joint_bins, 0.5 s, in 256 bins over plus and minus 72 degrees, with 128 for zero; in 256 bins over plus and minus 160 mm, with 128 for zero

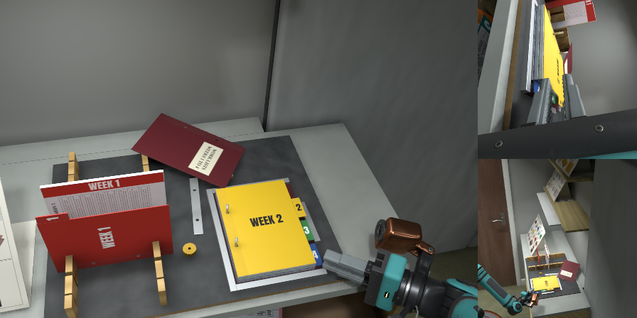R joints 72 -6 141 92 79 -48, 402 -354 856, 98 14 -11, 10 7 99, 15. Base. Camera 294 137 1572, 38 -59 -71, -81 -58 5

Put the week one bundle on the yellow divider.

125 124 119 121 131 128 47 128 128 128
